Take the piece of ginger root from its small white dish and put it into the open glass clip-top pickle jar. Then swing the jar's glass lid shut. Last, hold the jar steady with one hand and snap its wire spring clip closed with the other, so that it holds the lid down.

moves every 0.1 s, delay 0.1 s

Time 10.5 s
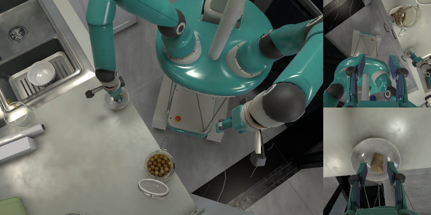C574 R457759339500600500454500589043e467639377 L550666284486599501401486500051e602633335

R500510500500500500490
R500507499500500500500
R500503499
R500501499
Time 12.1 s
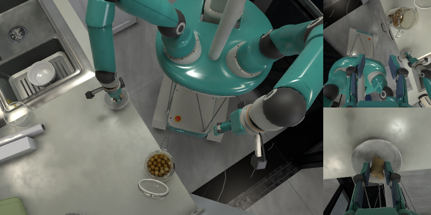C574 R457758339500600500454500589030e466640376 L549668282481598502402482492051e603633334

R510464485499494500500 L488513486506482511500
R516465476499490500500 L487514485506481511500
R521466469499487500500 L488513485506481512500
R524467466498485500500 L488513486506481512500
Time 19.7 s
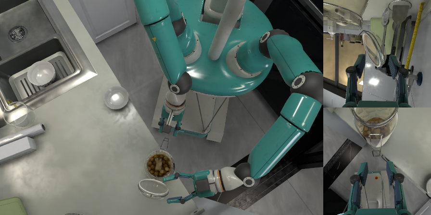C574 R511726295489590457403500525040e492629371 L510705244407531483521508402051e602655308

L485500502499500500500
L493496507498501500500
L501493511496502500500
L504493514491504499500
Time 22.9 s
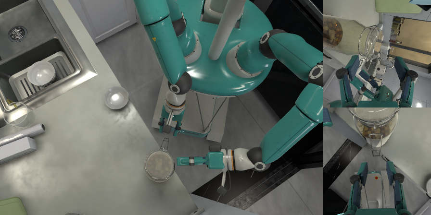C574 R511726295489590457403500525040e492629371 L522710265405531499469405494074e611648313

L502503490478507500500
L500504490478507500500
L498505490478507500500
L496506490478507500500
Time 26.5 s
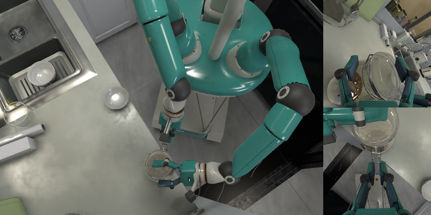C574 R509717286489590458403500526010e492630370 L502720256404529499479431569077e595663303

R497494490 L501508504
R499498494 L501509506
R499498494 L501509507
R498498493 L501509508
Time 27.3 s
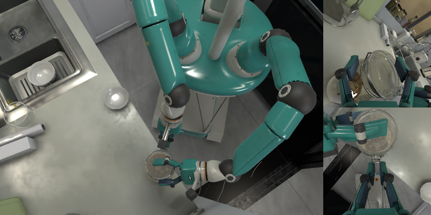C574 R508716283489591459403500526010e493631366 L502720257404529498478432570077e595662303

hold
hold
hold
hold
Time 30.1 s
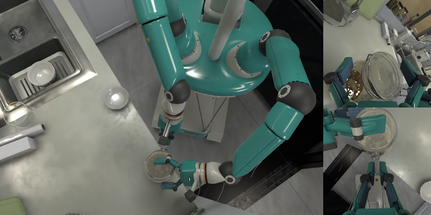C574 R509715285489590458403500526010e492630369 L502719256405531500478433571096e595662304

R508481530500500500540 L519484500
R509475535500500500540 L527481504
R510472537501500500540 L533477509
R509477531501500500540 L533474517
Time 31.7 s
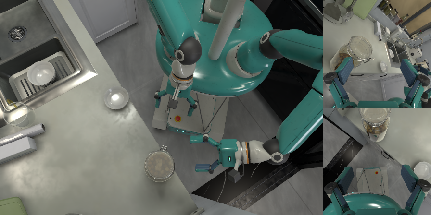C574 R514700307488590457403500526096e489627392 L528696270405531500478433571096e617641322

L500499499
hold
hold
hold
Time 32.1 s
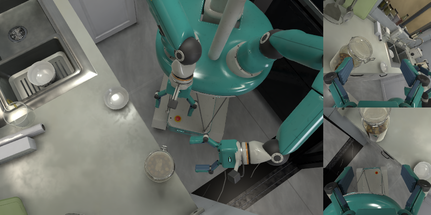C574 R514700307488590457403500526096e489627392 L528696269405531500478433571096e617641322

hold
hold
hold
hold
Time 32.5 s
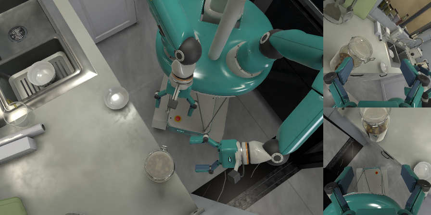C574 R514700307488590457403500526096e489627392 L528696269405531500478433571096e617641322

hold
hold
hold
hold
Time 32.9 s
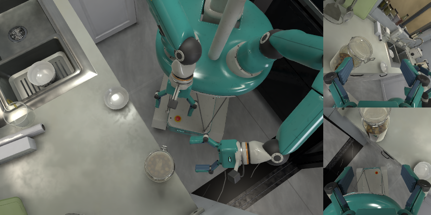C574 R514700307488590457403500526096e489627392 L528696269405531500478433571096e617641322

hold
hold
hold
hold
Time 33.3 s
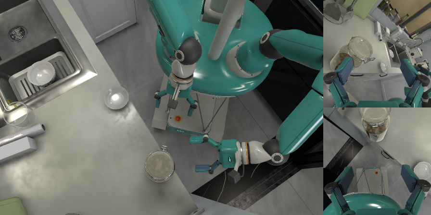C574 R514700307488590457403500526096e489627392 L528696269405531500478433571096e617641322

hold
hold
hold
hold
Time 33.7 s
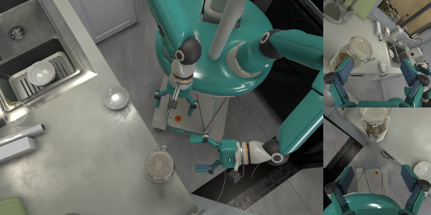C574 R514700307488590457403500526096e489627392 L528696269405531500478433571096e617641322

done
